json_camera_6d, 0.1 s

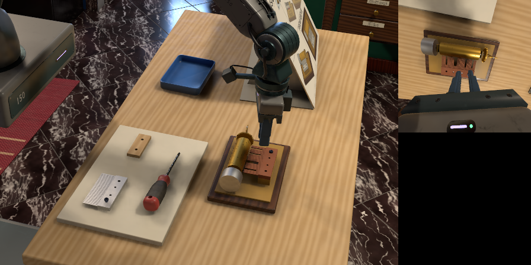R 139 9 1378, -5 81 58, 2 -58 82, 16. Base. Camera 898, 4 -81 -58
{"arm": {"position": [0.139, 0.009, 1.378], "rotation": [-0.998, -0.054, -0.016, 0.018, -0.578, 0.816], "gripper": 0.016}, "base": [0.000, 0.000, 0.000]}

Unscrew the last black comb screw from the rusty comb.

{"arm": {"position": [0.157, 0.011, 1.389], "rotation": [-0.955, -0.203, 0.216, 0.293, -0.543, 0.787], "gripper": 0.016}, "base": [0.000, 0.000, 0.000]}
